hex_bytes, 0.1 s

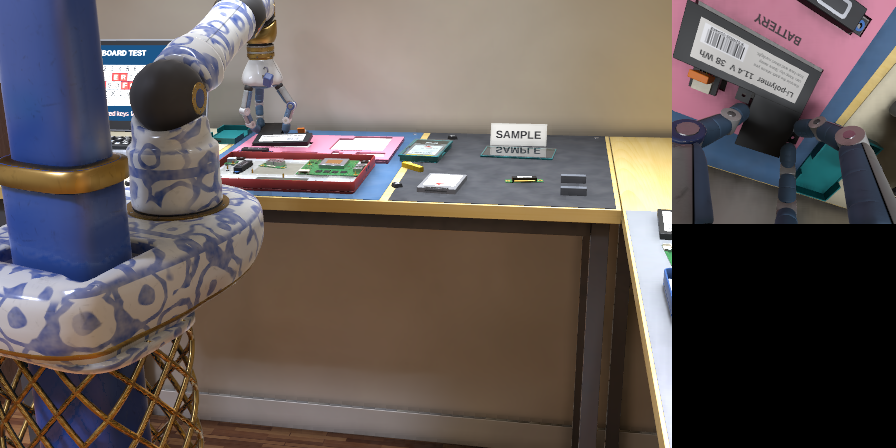R -171 422 2013, 0 100 -1, -96 0 29, 44, tips 0 -48 147, 15 12 144, -16 15 144. Base. Camera 1261, -1 31 95, 100 3 0

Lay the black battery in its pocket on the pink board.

805801826800800800CB6800800800800800800800800800800800800
